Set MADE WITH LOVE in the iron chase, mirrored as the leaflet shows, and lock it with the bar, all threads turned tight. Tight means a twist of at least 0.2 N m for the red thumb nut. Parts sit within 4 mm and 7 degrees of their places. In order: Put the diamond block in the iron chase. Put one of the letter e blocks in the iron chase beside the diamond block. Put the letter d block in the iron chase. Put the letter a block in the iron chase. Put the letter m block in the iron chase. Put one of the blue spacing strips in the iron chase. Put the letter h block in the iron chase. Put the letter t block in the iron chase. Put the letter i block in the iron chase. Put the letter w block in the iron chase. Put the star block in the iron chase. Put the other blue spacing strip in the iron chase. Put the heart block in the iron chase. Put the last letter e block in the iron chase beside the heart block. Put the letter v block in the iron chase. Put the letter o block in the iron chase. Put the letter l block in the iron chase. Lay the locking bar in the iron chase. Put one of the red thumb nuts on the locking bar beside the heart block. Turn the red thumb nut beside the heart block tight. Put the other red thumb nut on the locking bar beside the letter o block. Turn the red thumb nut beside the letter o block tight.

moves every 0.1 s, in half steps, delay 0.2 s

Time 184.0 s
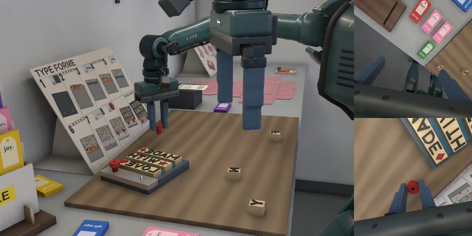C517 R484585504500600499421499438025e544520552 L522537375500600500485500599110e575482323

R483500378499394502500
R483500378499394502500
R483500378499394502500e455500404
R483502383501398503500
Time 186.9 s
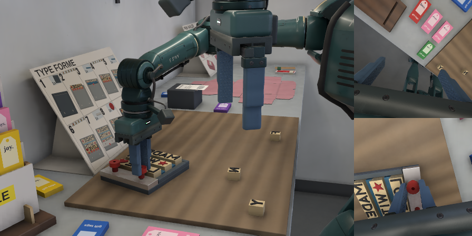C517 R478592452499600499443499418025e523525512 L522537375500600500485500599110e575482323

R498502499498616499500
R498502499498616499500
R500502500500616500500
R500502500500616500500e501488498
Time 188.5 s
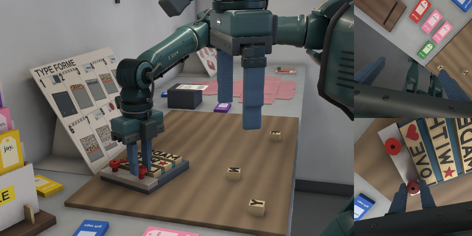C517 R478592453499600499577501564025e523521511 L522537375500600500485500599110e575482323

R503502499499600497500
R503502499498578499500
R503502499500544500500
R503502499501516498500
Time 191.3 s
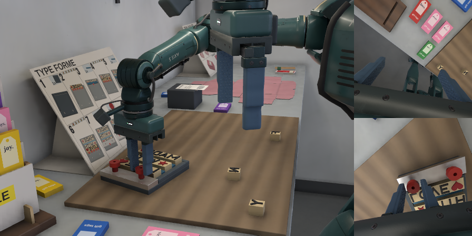C517 R478592452499600499417500555032e523524512 L522537375500600500485500599110e575482323

R500500500499380502500
R500502500500380500500
R500500500500380500500
R500500500500382500500
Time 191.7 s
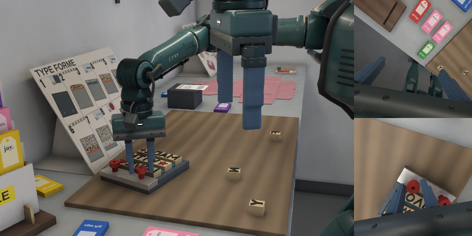C517 R478592452499600499405499470032e523524512 L522537375500600500485500599110e575482323

R500500500499382502500
R500500500499380502500
R500500500500382500500
R500500500502396501500
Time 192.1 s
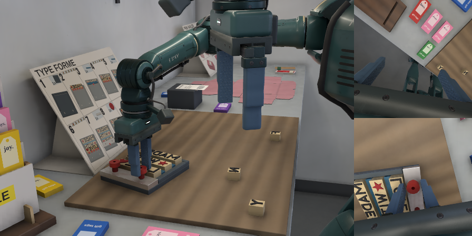C517 R478592452499600499462499407032e523525512 L522537375500600500485500599110e575482323

R498500499502414501483
R500500500500450500500
R500500500500482500500
hold
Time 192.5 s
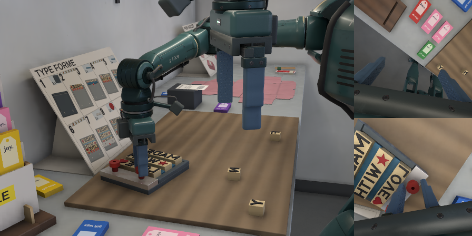C517 R478592452499600499537500407028e523526512 L522537375500600500485500599110e575482323

R500500500500506500500
R500500500500536500500
R500500500500570500500
R500500500500596500500
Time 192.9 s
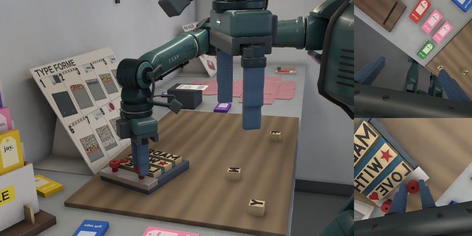C517 R478592452499600499543500410025e523526512 L522537375500600500485500599110e575482323

R500500500500612500500e500492500
R500500500500618500500
R500500500498620499500
R500500500498620499500
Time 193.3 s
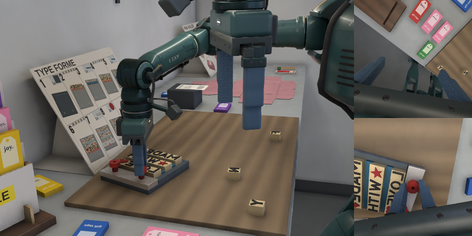C517 R478592452499600499480499402025e523525512 L522537375500600500485500599110e575482323

R500500500500620500500
R500500500500620500500
R500500500498620499500e501490498 Le500500500
R500500500500620500500
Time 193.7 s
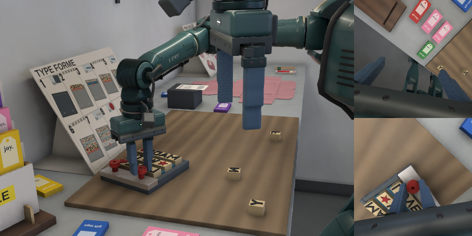C517 R478592452499600499412499453025e523525512 L522537375500600500485500599110e575482323

R500500500500620500500
R500500500500620500500
R500500500500620500500
R500500500500620500500
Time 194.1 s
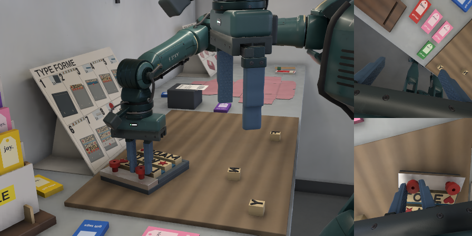C517 R478592452499600499408499539025e523523512 L522537375500600500485500599110e575482323

R500500500498620499500
R500500500498620499500
R500500500500620500500e501490498
R500500500500618500500
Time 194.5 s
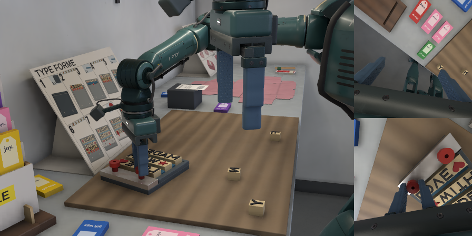C517 R478592452499600499472500596025e523523511 L522537375500600500485500599110e575482323

R500500500498620499500
R500500500498620499500
R500500500498618499500
R500500500500618500500e500488496
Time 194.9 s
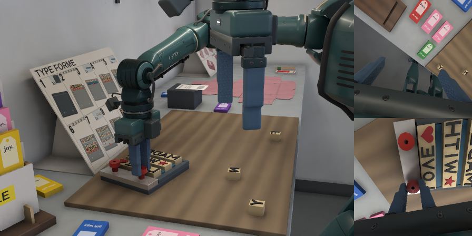C517 R478592452499600499557501582025e523521511 L522537375500600500485500599110e575482323

R500500500500618500500
R500500500500606500500
R500500500500586500500
R500500500498552499500
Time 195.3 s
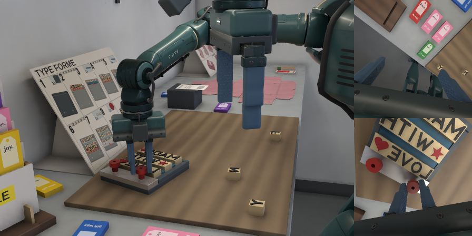C517 R478592452499600499600501508025e523519510 L522537375500600500485500599110e575481323

hold
R502500501500504500500
hold
hold
